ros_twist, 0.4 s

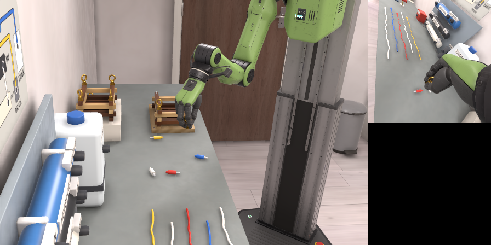R 600 -168 188, 0 0 -100, 100 -3 0, 4, tips 15 37 124, 23 52 125, 7 59 126, -10 43 56. Base. Camera 1655 474 784, -76 -48 -43, -55 83 5

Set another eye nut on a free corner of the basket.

twist: {linear: {x: -0.001, y: -0.002, z: -0.001}, angular: {x: 0.00, y: 0.00, z: 0.00}}
gripper: {position: 0.000}
thumb: {thumb_x: 0.000, thumb_y: 0.000, thumb_z: 0.000}
index: {index_x: 0.000, index_y: 0.000, index_z: 0.000}
middle: {middle_x: 0.000, middle_y: 0.000, middle_z: 0.000}
ring: {ring_x: 0.000, ring_y: 0.000, ring_z: 0.000}
cmd_vel: {linear: {x: -0.135, y: 0.014}, angular: {z: -0.552}}
